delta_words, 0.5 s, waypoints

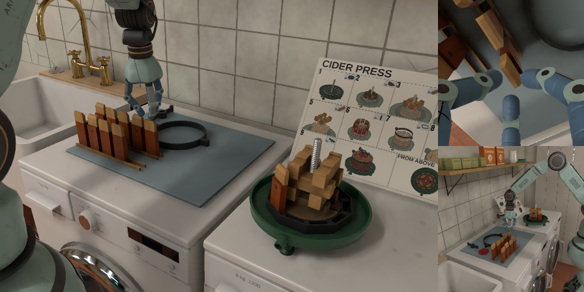R -182 378 916, 3 100 5, 100 -3 -6, 21, tips 0 -18 147, 17 10 147, -16 9 147. Base. Camera 523, 1 46 89, 100 -1 0

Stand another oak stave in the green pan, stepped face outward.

R right 1 down 33 near 2 tipaway 0 open 9t500495500i503502500m496502500
